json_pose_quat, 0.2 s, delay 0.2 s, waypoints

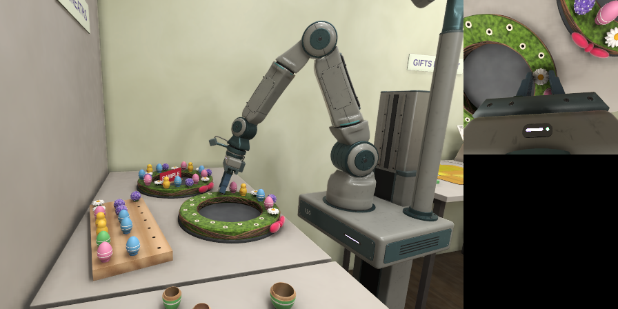R 437 -212 59, 30 -9 -95, -30 -96 0, 33. Base. Camera 753 641 358, -37 -91 -19, -93 37 3
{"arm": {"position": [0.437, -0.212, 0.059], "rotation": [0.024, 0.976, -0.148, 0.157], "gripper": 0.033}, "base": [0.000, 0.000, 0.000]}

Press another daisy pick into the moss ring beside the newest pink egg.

{"arm": {"position": [0.436, -0.212, 0.039], "rotation": [0.027, 0.976, -0.152, 0.156], "gripper": 0.020}}
